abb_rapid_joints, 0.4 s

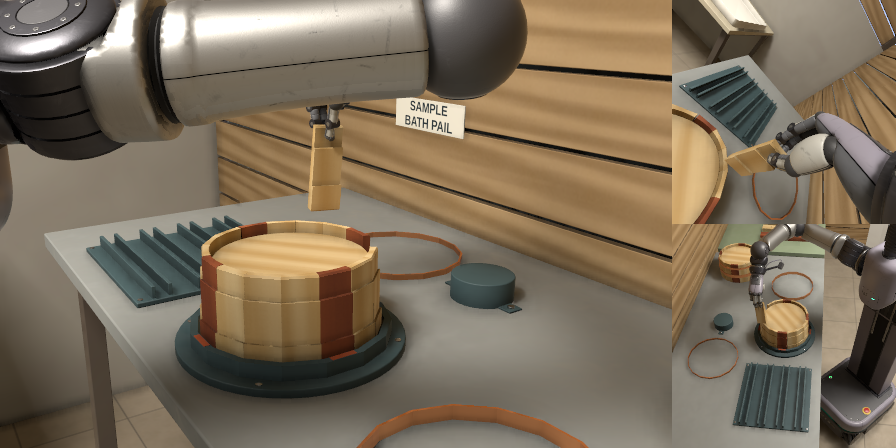R joints 121 81 68 107 -71 -57 -18, 484 -250 235, 5 5 -100, 75 66 7, 4, tips 13 30 104, 20 47 106, 5 47 105, -9 36 47. Torso joints 774. Base. Camera -383 -457 380, 93 21 -29, 22 -98 0
MoveAbsJ [121.1,80.7,67.9,107.1,-70.9,-57.4,-18.0], vmax, fine, tool0;
g_MoveTo 4.3;
Set_thumb [12.6,30.0,104.5];
Set_index [20.3,46.8,105.6];
Set_middle [4.9,47.0,105.2];
Set_ring [-9.0,35.7,46.9];
Set_torso [774.2];
Set_base [0.0,0.0,0.0];

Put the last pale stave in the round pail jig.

MoveAbsJ [120.0,82.3,68.8,95.3,-54.3,-71.2,-51.2], vmax, fine, tool0;
g_MoveTo 0.0;
Set_thumb [13.8,42.8,100.1];
Set_index [18.8,40.7,103.6];
Set_middle [4.7,43.2,103.3];
Set_ring [-9.1,35.7,46.8];
Set_base [0.1,0.1,0.0];
